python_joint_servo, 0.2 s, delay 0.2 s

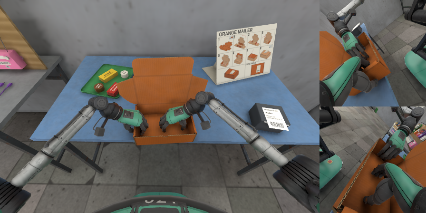R joints 29 29 -42 90 71 -72 -63, 419 -63 17, 1 2 -100, -6 100 2, 73, tips 14 1 124, 21 88 126, 4 89 125, -13 93 122, -28 94 108. L joints 18 33 -30 99 71 -74 -61, 397 102 29, 0 -6 -100, -5 100 -6, 17, tips 15 -33 124, 21 -64 125, 4 -66 125, -12 -65 122, -27 -66 109. Torso joints 326. Base. Head 0 48. Camera 98 0 577, 63 0 -77, 0 -100 0
right.servo_j([0.510, 0.506, -0.729, 1.566, 1.243, -1.265, -1.094])
right.gripper.move(0.073)
right.move_thumb(0.014, 0.001, 0.124)
right.move_index(0.021, 0.088, 0.126)
right.move_middle(0.004, 0.089, 0.125)
right.move_ring(-0.013, 0.093, 0.122)
right.move_little(-0.028, 0.094, 0.108)
left.servo_j([0.311, 0.570, -0.516, 1.727, 1.232, -1.294, -1.061])
left.gripper.move(0.017)
left.move_thumb(0.015, -0.033, 0.124)
left.move_index(0.021, -0.064, 0.125)
left.move_middle(0.004, -0.066, 0.125)
left.move_ring(-0.012, -0.065, 0.122)
left.move_little(-0.027, -0.066, 0.109)
torso.move(0.326)
base.move(0.000, 0.000, 0.000)
head.move(-0.001, 0.836)

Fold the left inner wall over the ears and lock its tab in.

right.servo_j([0.494, 0.502, -0.722, 1.539, 1.267, -1.248, -1.133])
right.gripper.move(0.071)
right.move_thumb(0.015, 0.004, 0.124)
right.move_index(0.021, 0.089, 0.126)
right.move_middle(0.004, 0.091, 0.125)
right.move_little(-0.028, 0.093, 0.108)
left.servo_j([0.311, 0.579, -0.508, 1.729, 1.244, -1.300, -1.066])
left.gripper.move(0.000)
left.move_thumb(0.018, -0.062, 0.111)
left.move_index(0.020, -0.050, 0.119)
left.move_middle(0.004, -0.060, 0.122)
left.move_ring(-0.012, -0.064, 0.122)
head.move(-0.001, 0.834)
